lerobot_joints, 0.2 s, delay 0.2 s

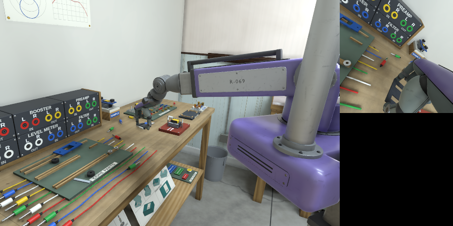R joints -31 78 34 -6 -42 6, 576 319 95, 1 -3 -100, 89 46 -1, 29, tips 15 12 122, 15 80 123, 7 33 71, -8 28 64, -17 31 56. Torso joints 701. Base. Camera -312 568 466, 87 -37 -32, -38 -92 5
{"j1.pos": -31.0, "j2.pos": 78.3, "j3.pos": 34.5, "j4.pos": -5.6, "j5.pos": -41.8, "j6.pos": 6.1, "grip.pos": 31, "thumb_x.pos": 14.9, "thumb_y.pos": 12.2, "thumb_z.pos": 122.3, "index_x.pos": 15.3, "index_y.pos": 79.6, "index_z.pos": 123.1, "middle_x.pos": 6.8, "middle_y.pos": 32.5, "middle_z.pos": 70.7, "ring_x.pos": -7.6, "ring_y.pos": 28.1, "ring_z.pos": 64.2, "little_x.pos": -16.7, "little_y.pos": 31.3, "little_z.pos": 55.9, "t1.pos": 701.2, "forward.pos": 0.0, "left.pos": 0.0, "turn_left.pos": 0.0}

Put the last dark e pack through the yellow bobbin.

{"j1.pos": -18.9, "j2.pos": 78.5, "j3.pos": 41.3, "j4.pos": 9.5, "j5.pos": -42.6, "j6.pos": -21.6, "grip.pos": 14, "thumb_x.pos": 16.1, "thumb_y.pos": 23.0, "thumb_z.pos": 120.9, "index_x.pos": 16.1, "index_y.pos": 69.0, "index_z.pos": 122.9, "middle_x.pos": 6.8, "middle_y.pos": 32.6, "middle_z.pos": 70.7, "ring_x.pos": -7.7, "ring_y.pos": 28.1, "ring_z.pos": 63.2, "little_x.pos": -16.3, "little_y.pos": 31.5, "little_z.pos": 56.5, "t1.pos": 701.2, "forward.pos": 0.0, "left.pos": 0.1, "turn_left.pos": 0.0}
